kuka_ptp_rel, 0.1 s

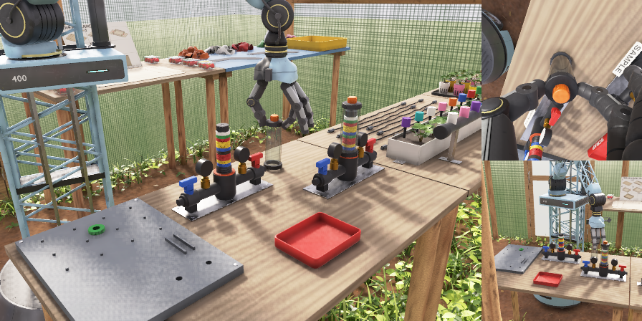R joints -45 44 11 97 -12 41 21, 487 557 127, -1 -1 -100, 75 66 -1, 41, tips 0 -34 175, 30 94 176, 0 30 178, -30 94 177. Torso joints 520. Camera 1447 -19 459, -83 41 -37, 45 89 -2

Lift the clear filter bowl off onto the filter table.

PTP_REL {A1 -0.07, A2 0.18, A3 -0.03, A4 -0.09, A5 -0.02, A6 -0.06, A7 0.06}
GRIP(25.9)
